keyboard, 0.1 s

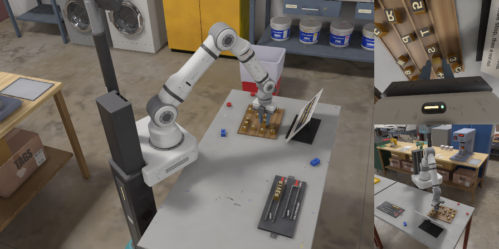R 288 1197 1529, 1 100 0, 83 -1 -56, 27. Base. Camera 1244, -5 61 79, 100 9 0

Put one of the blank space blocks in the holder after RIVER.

> d1 f4
